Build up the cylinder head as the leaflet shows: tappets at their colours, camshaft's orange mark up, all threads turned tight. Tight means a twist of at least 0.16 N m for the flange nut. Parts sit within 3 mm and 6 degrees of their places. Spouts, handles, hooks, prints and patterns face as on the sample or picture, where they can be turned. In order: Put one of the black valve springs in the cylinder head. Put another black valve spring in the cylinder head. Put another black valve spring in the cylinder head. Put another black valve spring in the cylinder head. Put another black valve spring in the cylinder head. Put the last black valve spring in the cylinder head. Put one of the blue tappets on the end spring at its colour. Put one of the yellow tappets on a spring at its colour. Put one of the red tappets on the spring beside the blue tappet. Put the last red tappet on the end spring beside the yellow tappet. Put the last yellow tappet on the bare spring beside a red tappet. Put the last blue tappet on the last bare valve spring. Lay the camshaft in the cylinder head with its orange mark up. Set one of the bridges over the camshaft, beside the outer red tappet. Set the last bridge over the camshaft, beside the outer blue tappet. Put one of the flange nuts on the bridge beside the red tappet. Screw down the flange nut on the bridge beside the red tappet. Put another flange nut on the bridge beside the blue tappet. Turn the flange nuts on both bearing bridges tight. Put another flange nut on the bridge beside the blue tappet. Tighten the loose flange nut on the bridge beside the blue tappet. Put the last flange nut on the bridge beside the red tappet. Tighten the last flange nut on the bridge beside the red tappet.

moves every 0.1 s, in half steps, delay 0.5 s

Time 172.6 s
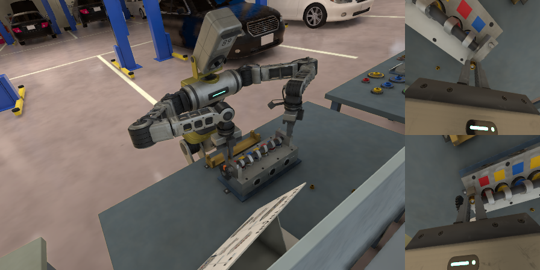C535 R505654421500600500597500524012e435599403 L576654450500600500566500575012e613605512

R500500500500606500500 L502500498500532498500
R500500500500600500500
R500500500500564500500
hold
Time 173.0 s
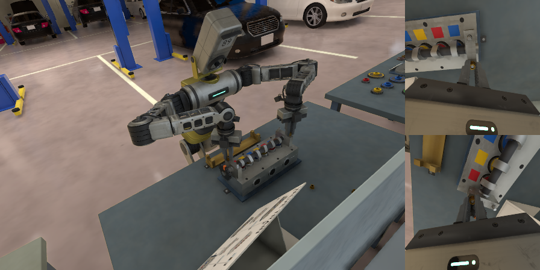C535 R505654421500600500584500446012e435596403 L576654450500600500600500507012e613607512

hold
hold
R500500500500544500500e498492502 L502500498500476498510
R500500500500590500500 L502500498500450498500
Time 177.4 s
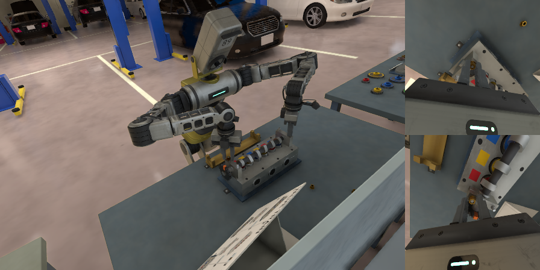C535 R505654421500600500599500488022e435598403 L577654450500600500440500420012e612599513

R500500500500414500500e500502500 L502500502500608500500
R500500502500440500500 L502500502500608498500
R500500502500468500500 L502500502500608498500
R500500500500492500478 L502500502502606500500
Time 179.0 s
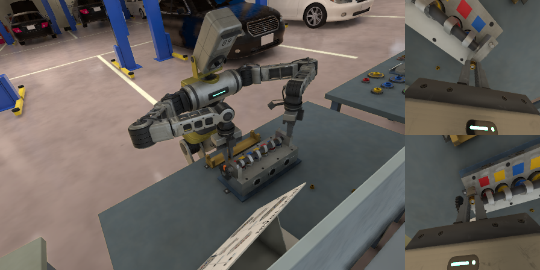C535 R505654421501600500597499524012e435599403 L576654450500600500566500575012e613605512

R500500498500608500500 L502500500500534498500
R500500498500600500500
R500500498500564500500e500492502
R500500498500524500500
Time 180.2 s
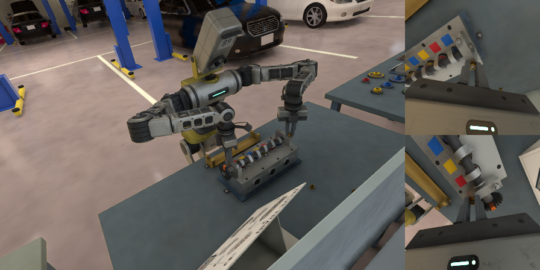C535 R505654421500600500518500402012e435595404 L577654450500600500599500488013e613607512

R500500500500606500500e500484504 L498500500500392500500e500490502
R500500500500608500500 L498500500500392500500
R500500500500608500500 L500500500498394500500
R500500500500606500500 L500500500498394500500
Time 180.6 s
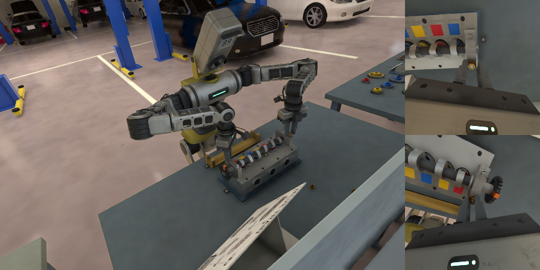C535 R505654421500600500443500418012e435592405 L577654450501600500588499547022e613606512

R500500500500606500500e500482506 L500500500500392500500
R500500500500604500500 L500500500500392500500
R500500500500586500500 L500500500500394500500e498488500
R500500500500562500500 L500500500500394500500
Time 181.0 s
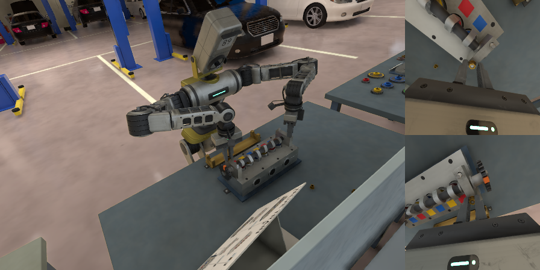C535 R505654421500600500401500485012e436589405 L577654450500600501527499596022e613604512

R500500500500532500500 L500500500498392500500
R500500500500506500510 L500500500498392500500
R500500500500480500500 L500500500500392500500e500490504
R500500500500454500500 L500500500500394500500
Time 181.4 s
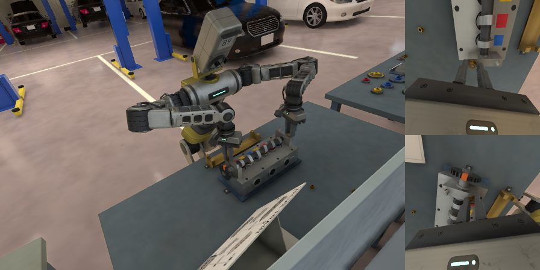C535 R505654421500600500418500558012e436586406 L577654450501600500449500586022e613603512

R500500500500426498500 L500500500500394500500
R500500500500404500500e498510496 L500500500500392500500
R500500498500394500500 L500500500500392500500
R500500498500392500500 L500500500500394500500
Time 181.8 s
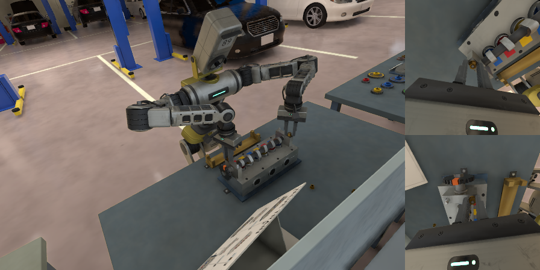C535 R505654421500600500430500571022e436586407 L577654450500600500403500523022e613601513

R500500500500394500500e498510496 L500500500500394500500e498486502
R500500500500394500500 L500500500500392500500
R500500502500392500500 L500500500500392500500
R500500500500392500500 L500500500500396500500
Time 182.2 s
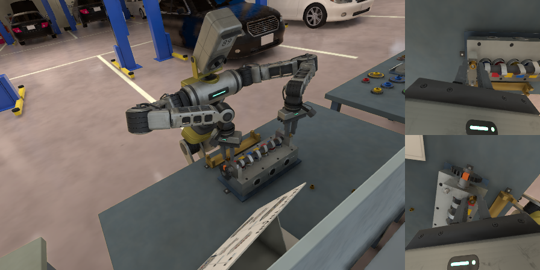C535 R505654421500600500402500520022e436589406 L577654450500600500416500446022e613600513

R500500500500394500500e498508498 L500500500500416500500
R500500500500394500500 L500500500500440500500
R500500500500392500500 L500500500500466500500
R500500500500392500500 L500500500500492500478
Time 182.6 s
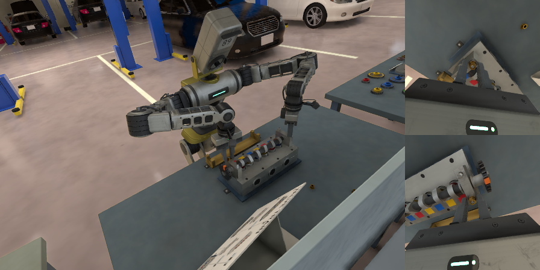C535 R505654421500600500418500443022e435592405 L577654450500600500481500402022e612598513

R500500500500392500500e500506498 L500500500500522500500
R500500500500394500500 L500500500500548500500
R500500500500394500500 L500500500500574500500e500500500
R500502500500392500500 L500500500500596500500
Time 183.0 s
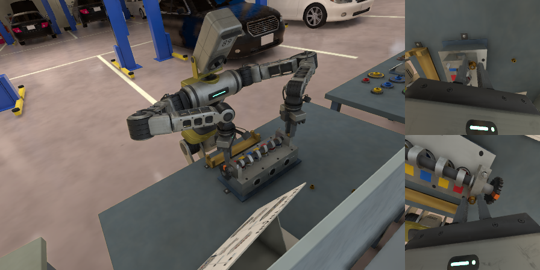C535 R505654421500600500484500401022e435594404 L577654450500600500536500407022e612597513

R500500500500392500500 L500500500500606500500
R500500500500394500500e500508498 L500500502500606500500
R500500500500394500500 L500500502500606500500
R500500500500392500500 L500500502500608500500
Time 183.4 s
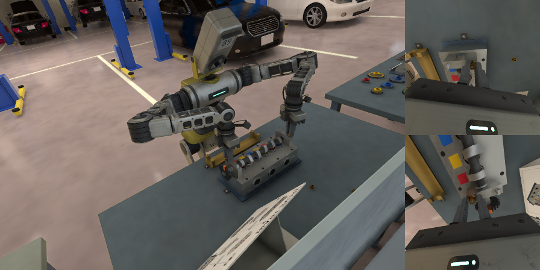C535 R505654421500600500560500420022e435596403 L577654450500600500514500401012e612598513

R500500500500392500500e502504500 L500500502500608500500
R500500500500392500500 L500500502500608498500
R500498502500394500500 L500500502500608498500e500502500
R500500502500398500500 L502500502502606500500
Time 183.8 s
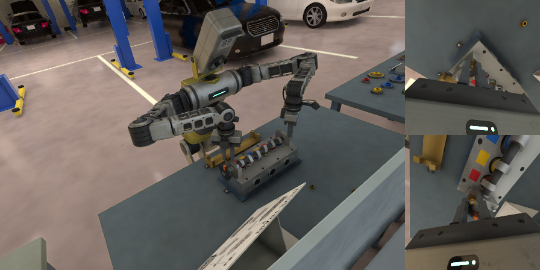C535 R505654421500600500599500488022e435599403 L577654450500600500441500420012e612600513

R500500500500414500500 L502500502502606500500
R500500500500438500478 L502500502500608498500
R500500500500468500500 L502500502500608498500
L502500502502606500500e500498500
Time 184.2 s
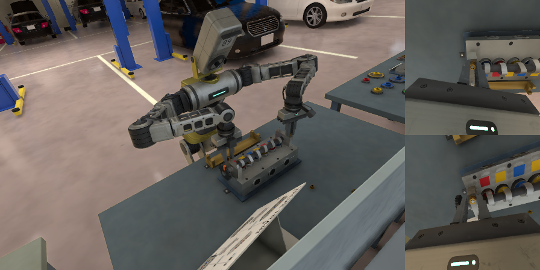C535 R505654421500600500577500564022e435600403 L577654450500600500401500488012e613601513

L504500502500606500500
L504500502500608498500
L504500502500608498500
L504500502500606498500
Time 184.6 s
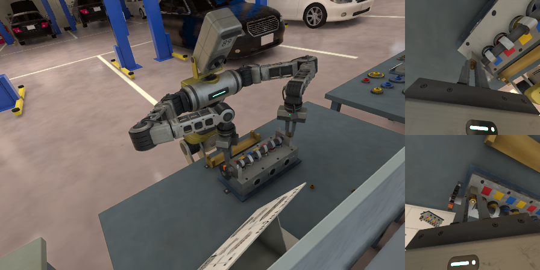C535 R505654421501600500531500595012e435602402 L576654450500600500422500563012e613603512

L504500502500606498500
L504500500500608498500
L504500500500608498500e500500500
L504500500500606498500
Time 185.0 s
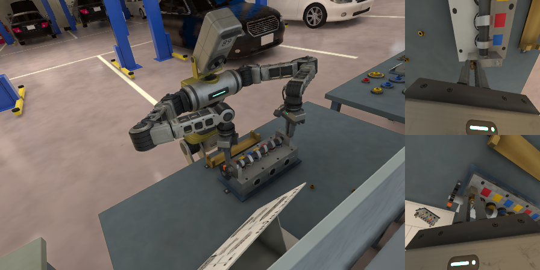C535 R505654421501600500530500595012e435602402 L576655450500600500492500600012e613604512

L504500500500606498500
L504500500500604498500
L502500500500584498500
L502500500500560498500
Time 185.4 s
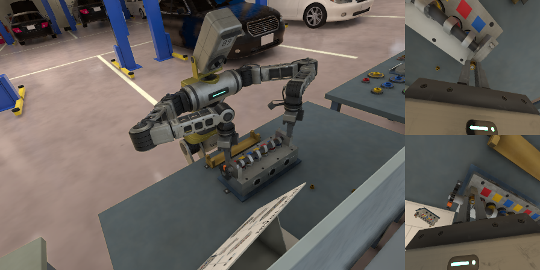C535 R505654421501600500530500595012e435602402 L576655450500600500566500575012e613606512

L502500500500534500500
hold
hold
hold
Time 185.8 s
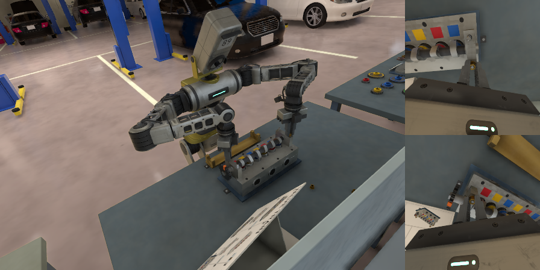C535 R505654421501600500530500595012e435602402 L576655450500600500600500507012e613607512

L502500500500476498510
L502500500500450498500e500490502
L500500498500424500500
L500500498500404500500
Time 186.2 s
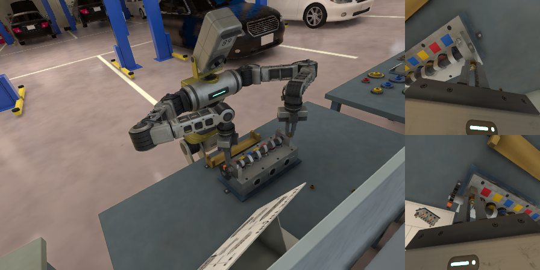C535 R505654421501600500530500595012e435602402 L577655450500600500599500486012e613607512

L500500500500394500500
L500498500498392500500
L500498500498392500500e500492504
L500500500500394500500
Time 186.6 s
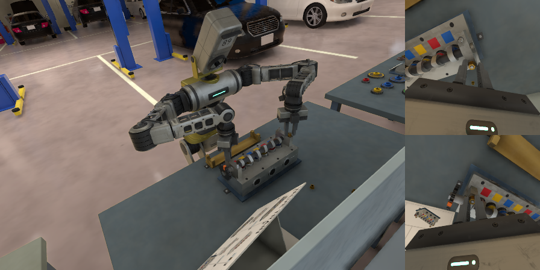C535 R505654421501600500530500595012e435602402 L577655450501600500599499511022e613606512

L498502500500394500500
L498500500500392500500e498492498
L500500500500392500500
L500500500500394500500
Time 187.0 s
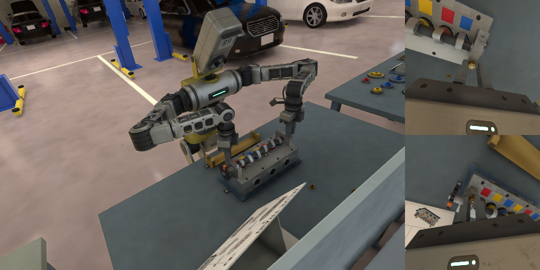C535 R505654421501600500530500595012e435602402 L577654450500600500562500578022e613605512

L500500500500394500500e500488504
L500500498498392500500
L500500498498392500500
L500500500500392500500
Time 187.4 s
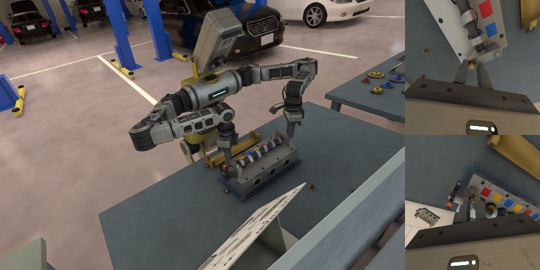C535 R505654421501600500530500595012e435602402 L577654450500600500487500599022e613604512

L500500500500394500500
L500500500500394500500
L500500500500392500500e498488500
L500500500500392500500
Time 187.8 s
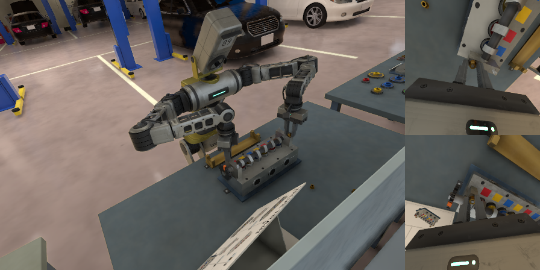C535 R505654421501600500530500595012e435602402 L577655450500600500419500559022e613602513

L498500500500394500500
L500500500500394500500
L500500500500392500500
L500500500500392500500e496484500
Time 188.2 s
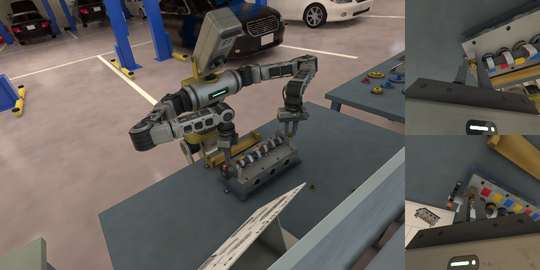C535 R505654421501600500530500595012e435602402 L577655450500600500401500483022e613601513

L500500500500392500500
L500498498500396500500
L500500500500416500500
L498500500500440500500
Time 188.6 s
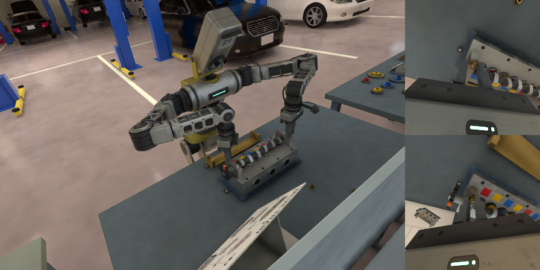C535 R505654421501600500530500595012e435602402 L577655450500600500453500412022e613600513

L500500500500468500500
hold
L500500500500498500500
L500500500500500500478
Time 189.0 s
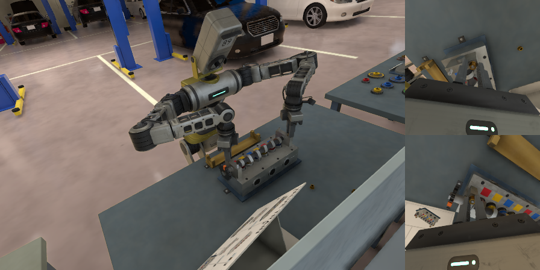C535 R505654421501600500530500595012e435602402 L577654450500600500518500402022e612597513

hold
hold
hold
hold
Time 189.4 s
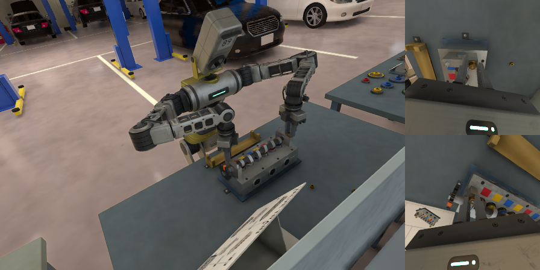C535 R505654421501600500530500595012e435602402 L577655450500600500538500408022e612597513

hold
R500500500500522502500 L500500500500522500500
R500500500500546502500e504488502 L500500500500546500500
R500500500500574500500 L500500500500566500500
R500500500500596500500 L498500500500578500500
R500500500500604500500 L498500500500584500500
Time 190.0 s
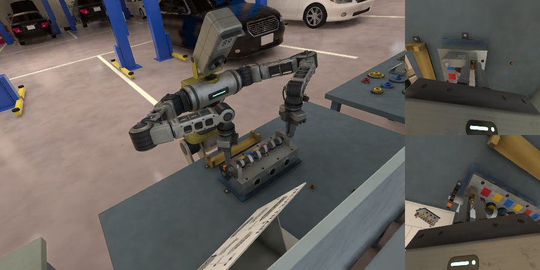C535 R505654421501600500530500595012e435602402 L577655450500600500538500407012e612597513

R500500500500606500500e500488502 L498500502500586500500e500500498
R500500500500606500500 L500500502500584500500
R500500500500606500500 L500500502502584500500
R500500500500606500500 L500500502502586500500
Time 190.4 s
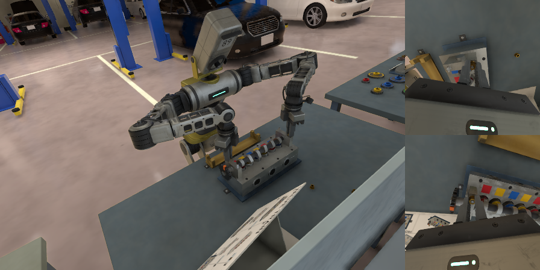C535 R505654421500600500567500575012e435600403 L577655450500600500501500400012e612599513

R500500500500606500500e502486504 L500500502500586500500
R500500500500608500500 L500500502500584500500
R500500500500608500500 L500500504500584500500
R500500500500606500500 L500500504502586500500e500500500
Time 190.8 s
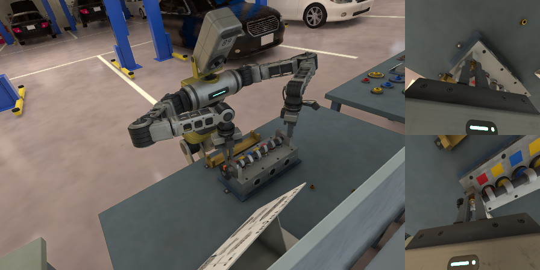C535 R505654421501600500600499505012e435599403 L577655450500600500441500419012e612599513

R500500500502606500500 L502500504502586498500
R500500500502606500500e500486504 L502500504502584498500
R500500500500606500500 L502500504502584498500
R500500500500598500500 L502500504502584500500
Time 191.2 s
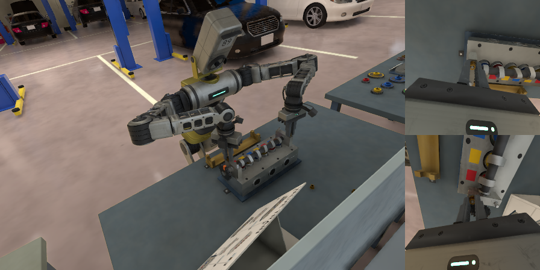C535 R505654421500600500573499431012e435596403 L577655450500600500405500470012e613601513

R500500498500590500500 L502500504502586500500
R500500498500586500500 L504500504500586498500
R500500498500584500500e500486504 L504500504500584498500
R500500498500584500500 L504500502502584498500
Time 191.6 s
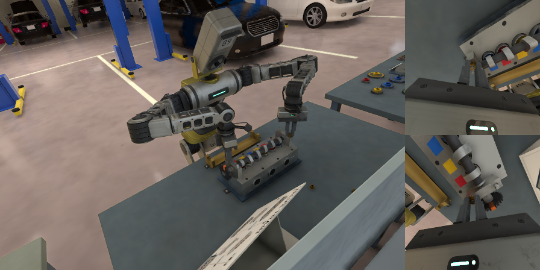C535 R505655421500600500502500400012e435594404 L576655450500600500406500533012e613602512

R500500498500586500500 L504500502502584498500e500498500
R500500498500586500500 L504500502502584498500
R500500498500586500500 L504500502502584498500
R500500498500584500500 L504500502500586498500
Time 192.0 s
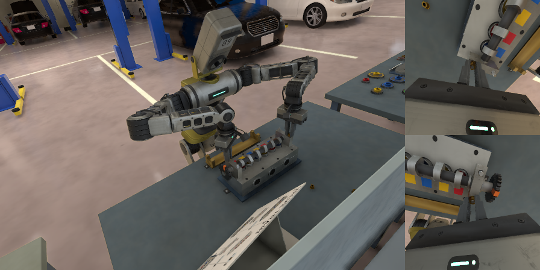C535 R505655421500600500439500421012e435592405 L576655450500600500444500583012e613604512

R500500498500584500500e502484506 L504500500500586498500
R500500498500586500500 L504500500502584498500
R500500498500586500500 L504500500500584498500
R500500498500584500500 L504500500500584498500e500502500
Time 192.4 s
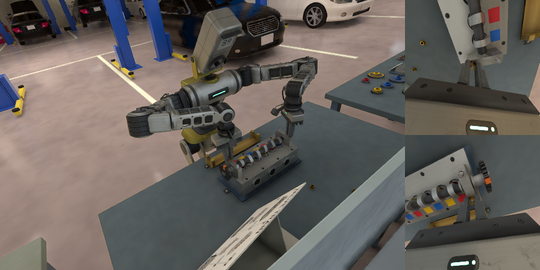C535 R505655421500600500404500473012e436590405 L576655450500600500505500600012e613604512

R500500498500578500500 L504500500500584498500
R500500498500550500500 L504500500500584498500
L504500498500584498500
L502500498500576498500e500498500
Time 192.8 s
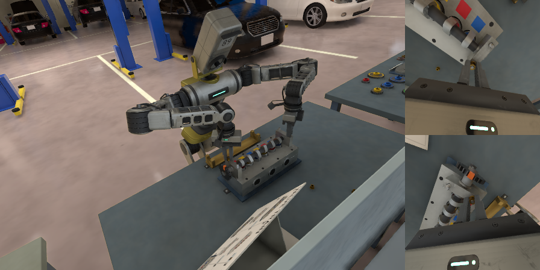C535 R505655421500600500407500536012e436587406 L576655450500600500564500577012e613606512

L502500498500562498500
L502500498500536498500
hold
L502500498500502498500
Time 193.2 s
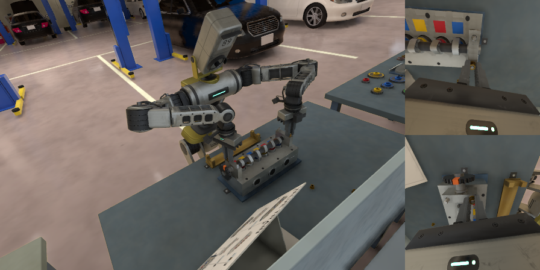C535 R505655421500600500432500574012e436586406 L576655450500600500597500524012e613607512

hold
hold
R500500498500476500510 L502500498500476498510
R500500498500450500500 L502500498500450498500
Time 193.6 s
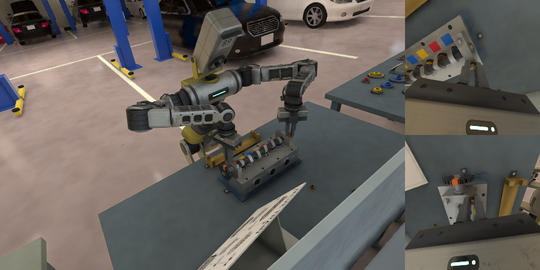C535 R505655421500600500433500574012e436586406 L577655450500600500599500487012e613607512

R500500500500424500500e498504498 L500500500500424500500
R500500502500404500500 L500500500500404500500
R500500502500394500500 L500500500500394500500
R500502498500392500500 L500500500500394500500e500492502
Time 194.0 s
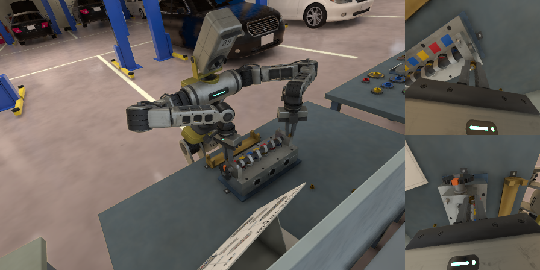C535 R505655421500600500431500572012e436587406 L577655450500600500599500488015e613607512

R500502500500392500500 L500500500500394500500
R500500500500394500500 L500500500500392500500
R500500500500394500500e498508498 L498502500500392500500
R500500500500392500500 L498500500498394500500e498490500
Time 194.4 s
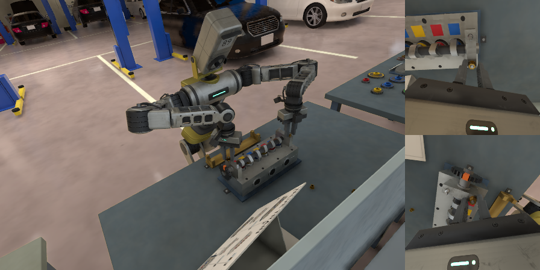C535 R505655421500600500402500520022e436589406 L577655450500600500588500547022e613606512

R500500500500392500500 L500500500498394500500
R500500500500394500500 L502500500500392500500
R500500500500394500500 L500500500500392500500
R500500500500392500500e498508498 L500500500500392500500e498488500
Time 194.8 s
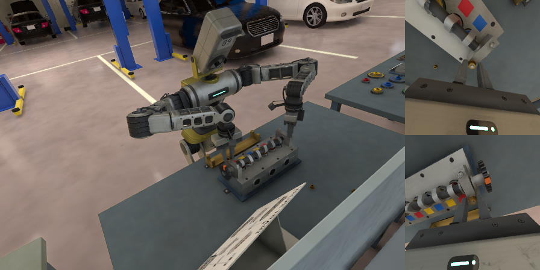C535 R505655421500600500418500443022e435592405 L577655450500600501527499596022e613605512

R500500500500392500500 L500500500500392500500
R500500500500392500500 L500500500500394500500
R500500500500394500500 L500500500500394500500
R500500500500394500500e500506498 L500500500500392500500
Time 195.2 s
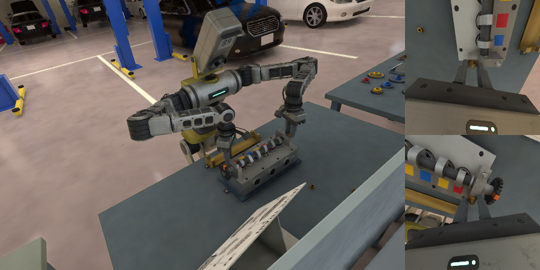C535 R505655421500600500484500401022e435595404 L577655450500600500449500586022e613604512

R500500500500392500500 L500500500500392500500
R500500500500392500500 L500500500500394500500
R500500500500394500500 L500500500500394498500e498488500
R500500500500394500500 L500500500500392498500
